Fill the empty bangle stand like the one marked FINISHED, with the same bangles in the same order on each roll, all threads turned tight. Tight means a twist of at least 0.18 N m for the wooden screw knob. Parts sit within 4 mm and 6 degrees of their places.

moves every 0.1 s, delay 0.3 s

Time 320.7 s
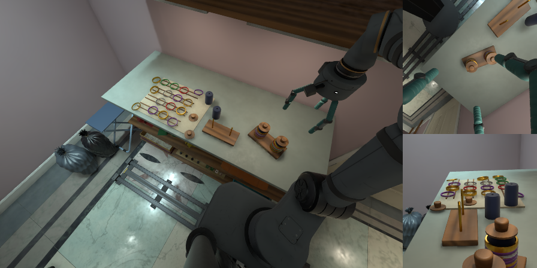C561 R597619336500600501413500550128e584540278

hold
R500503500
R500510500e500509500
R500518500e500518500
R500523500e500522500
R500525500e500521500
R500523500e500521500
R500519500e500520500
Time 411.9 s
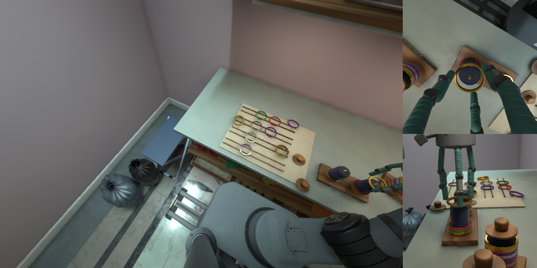C561 R688669282499600499423499437067e642567261

R500518500
R500508500
hold
hold
R500500500500500500510
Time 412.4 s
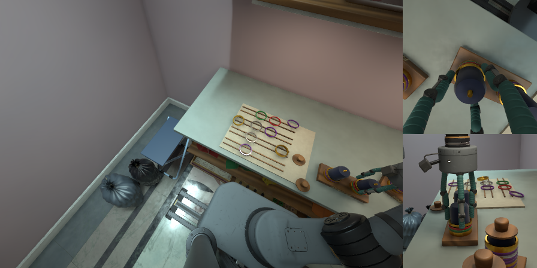C561 R688682282499600499423499437067e645573263

R500500500500500500509
hold
hold
hold
hold
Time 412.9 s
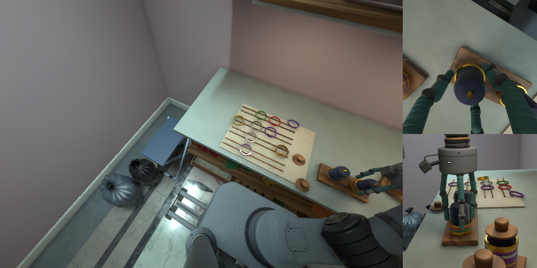C561 R688682282500600499423499437074e645573263

R500488500
R499474500
R497460502e486482493
R493455507
R483466520500503500500
R472482533500505500500
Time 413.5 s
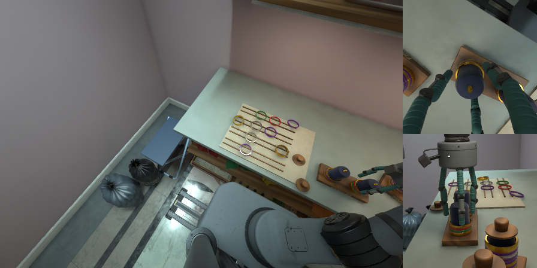C561 R688676282500600499423499437076e643570262

R465494540500506500500
R464498541500506500500
R464500540500506501500
R465501540500505501500
R465504540500505500500
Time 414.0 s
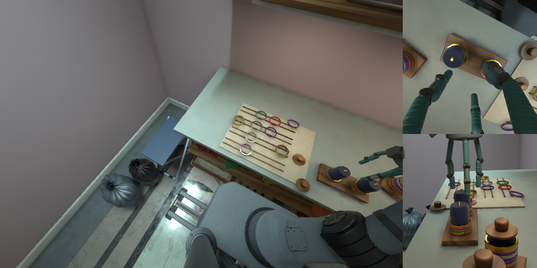C561 R676662295501600499419500442076e633560267

R465506540500505500500
R464508540500505500500
R465510539500506500500
R465511539501506500500
R466511539501505500500
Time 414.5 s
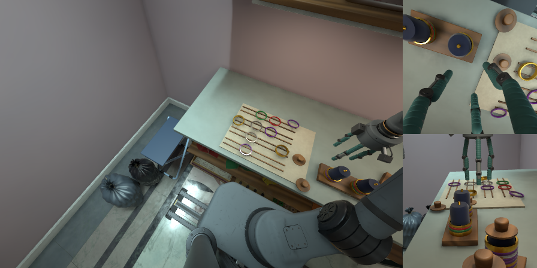C561 R655663319500600499413500451076e621559284

R466511539501505500500
R465512540501505500500
R465512540500505500500
R466511539500505500500
R466511539501506500500e482516527
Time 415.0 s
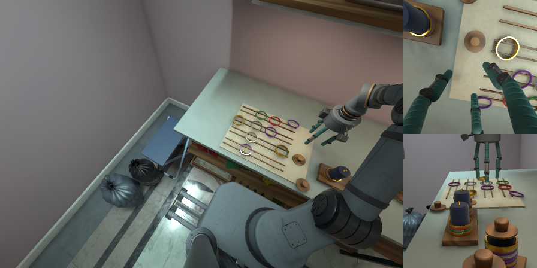C561 R638669339500600499408500460076e614562297

R466511539501506500500
R466512539501505500500
R466512540501505500500
R466512540501505500500
R465511539501505500500
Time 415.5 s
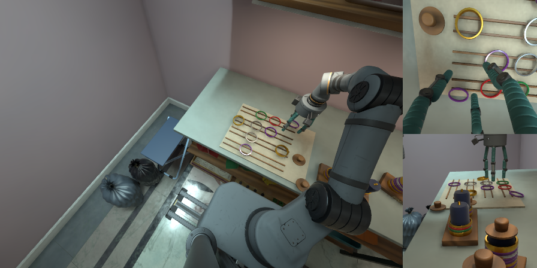C561 R617676363500600499404500471076e601572318

R466511538501505500500
R469510536501505500500
R476508528501504499500
R484506519501503499500
R493502509
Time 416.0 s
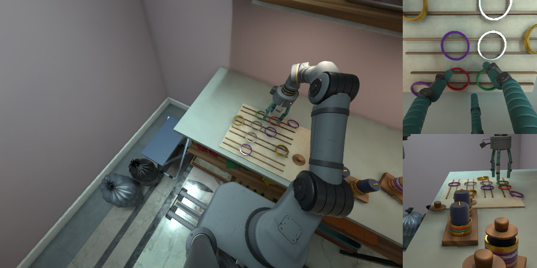C561 R599682384500600499402500481076e589585334

hold
hold
R499500500
R499501501
R501503500501503501500
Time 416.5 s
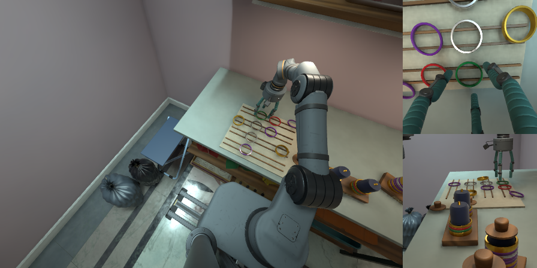C561 R593684391501600500401501485076e585588338

R502506500501505501500
R502510500500504501500
R501514500500502500500
R500513500500501500500
R500508500
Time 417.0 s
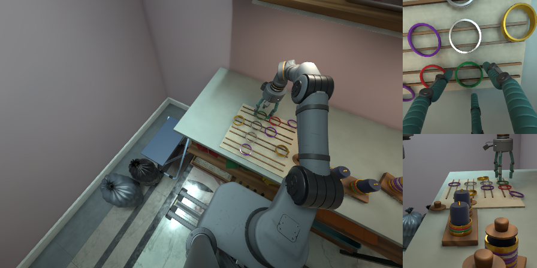C561 R593686391500600501401500489076e585590338

hold
hold
hold
R500500500500500500487
hold
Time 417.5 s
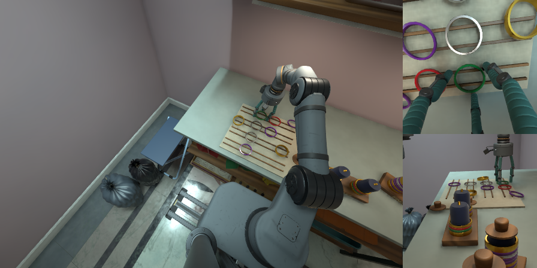C561 R593691391499600500400500490076e586592338

hold
hold
hold
hold
hold
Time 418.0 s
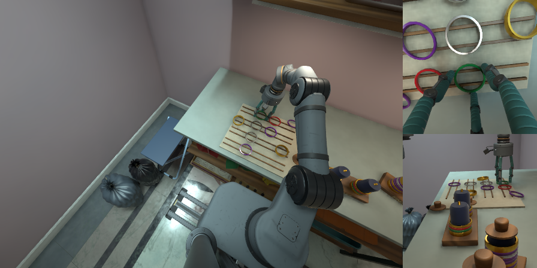C561 R593691391499600500400500490067e586592338

hold
R502488498
R505477493
R516477480
R528482468
R534487462
R535489460
R534489460e525482469
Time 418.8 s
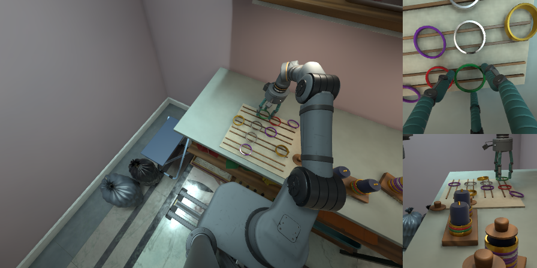C561 R598683385500600501400500490067e591581331

R534489461
R535490459
R535490460
R534490461
R534490461
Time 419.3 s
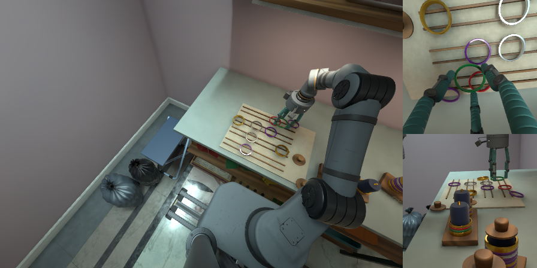C561 R617676364500600501400500490067e604570314

R535490460
R535489460
R535489461
R535490461
R535490460
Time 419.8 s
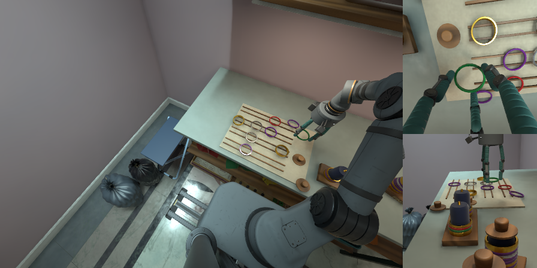C561 R634671344500600501400500490067e613564300

R535490460
R535491460
R535493461
R535495461
R535498460
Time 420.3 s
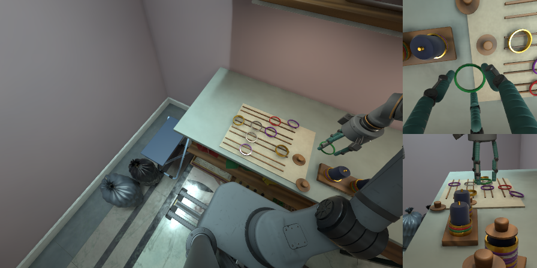C561 R655665320500600501400500490067e624559281

R535500460
R536501460
R535501461
R532502464
R524502472
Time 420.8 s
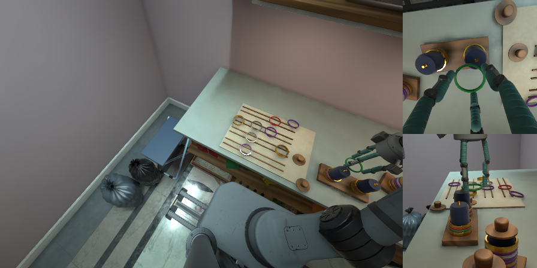C561 R672663300500600501400500490067e631560271

R516501482
R508500491
R503500497500500500500
R500500500
hold
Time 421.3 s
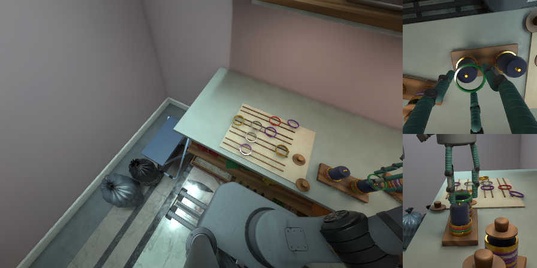C561 R687664283500600501400500490067e639564261

hold
hold
hold
R500500501
hold
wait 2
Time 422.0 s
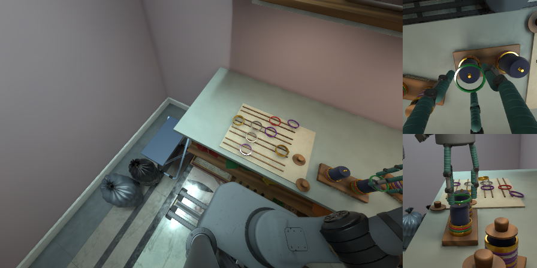C561 R688664282500600501400500490067e640564260

R499511499499500499500
R499522498498500499500
R499530499
R499532500e509517501
R500525500
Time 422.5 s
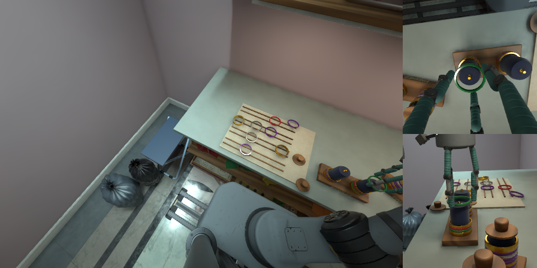C561 R688667282500600500400500491067e640565261

R500515500
R500507500
R500503500
hold
hold
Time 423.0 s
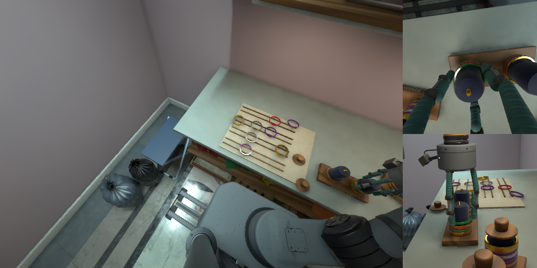C561 R687680282500600499400500490067e644571262

R500500500500500500510
R500500500500500500509
hold
hold
hold
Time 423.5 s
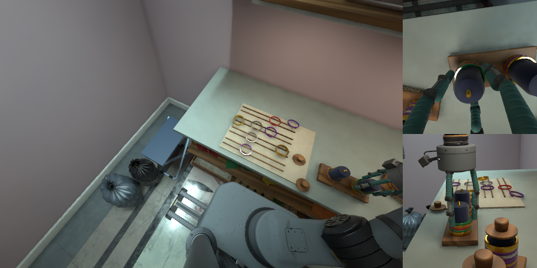C561 R687680282500600499400500490075e644572262

hold
R500487500
R500473501
R495461504
R488457510
R475470522
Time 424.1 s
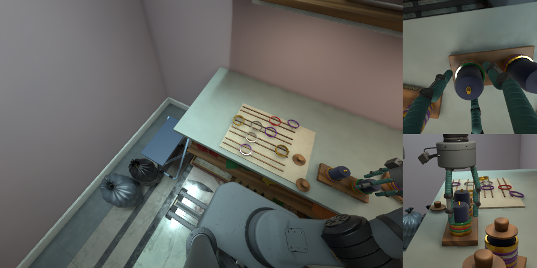C561 R687676282500600499400500491076e643570262

R463487531
R458497536
R458500536
R457501536
R457501535
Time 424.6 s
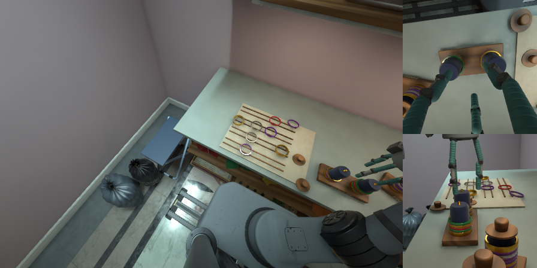C561 R673661294501600499400501490076e630558267

R458503536
R458506536
R459509535
R459512534
R459513534
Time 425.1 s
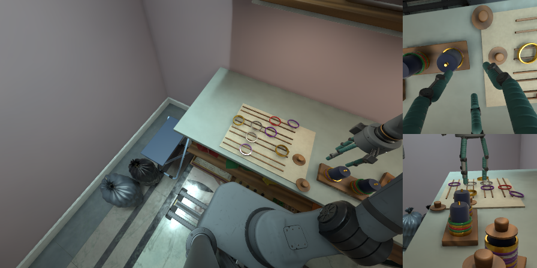C561 R652663312501600499400501491076e621555276

R459512535
R459513534e482509525
R459513534
R460512534501500500500
R460513535
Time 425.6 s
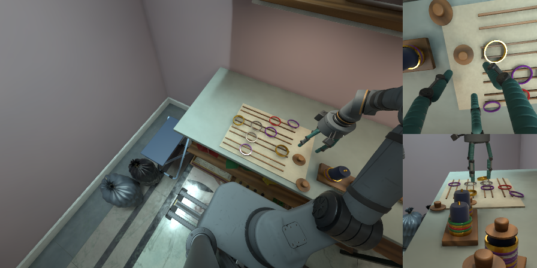C561 R629669332500600499400500491076e610556291

R460513535
R459513535
R459513534
R460512534
R461512534
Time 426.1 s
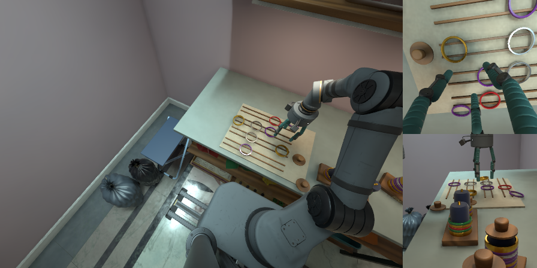C561 R605677353500600499400500491076e596564311

R463512532
R471509524
R481506516
R491503508
hold
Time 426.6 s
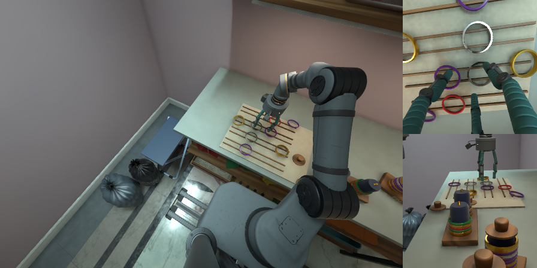C561 R586683369500600499400500491076e585572323

hold
hold
hold
hold
R500508500501500500500
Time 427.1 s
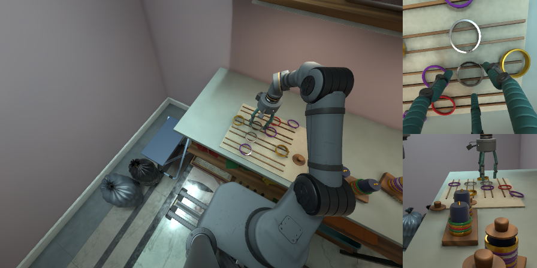C561 R582684372500600499400500491076e581574327

R500515500
R500515500
R500510501
R500505500
hold
hold
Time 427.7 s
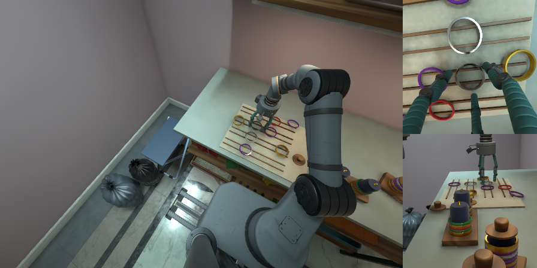C561 R583689372500600500400500491076e582577328

R500500500500500500488
hold
hold
hold
hold
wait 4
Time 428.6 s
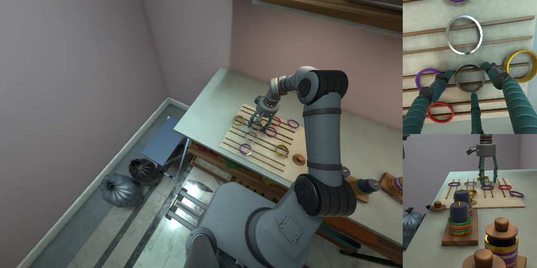C561 R583690372500600500400500491073e582577328

hold
R500500500500500500496
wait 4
R501489499
R505478495
R518476484
R531481474
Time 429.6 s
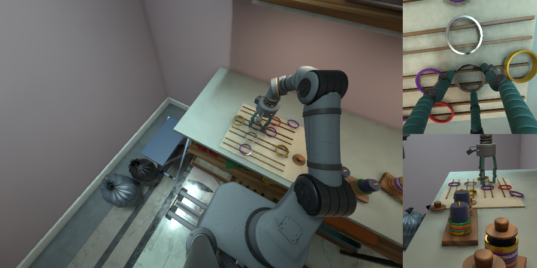C561 R583689372500600500400500491067e582576327

R538485469
R539488467
R537489468
R538489467
R539489467
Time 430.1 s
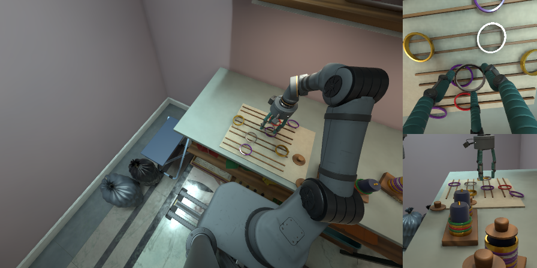C561 R598679359500600501400500491067e592566315

R539489467e523491470
R539489467
R538489468
R538489468
R539489467
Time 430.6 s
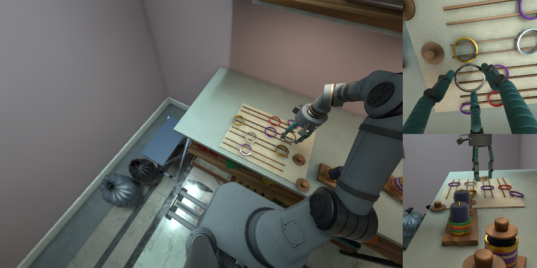C561 R619673340500600501400500490067e605559299

R539489467500500500500
R538489467
R539489468
R539490468
R540492468
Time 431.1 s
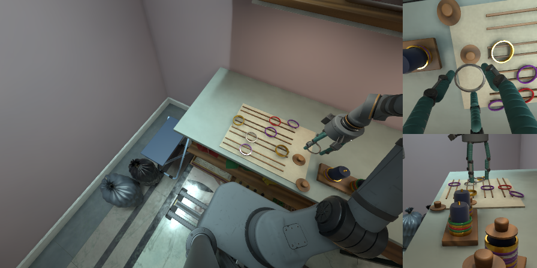C561 R638667324500600501400500490067e613556287

R539495468
R539497467
R539499467
R540501466
R540501467
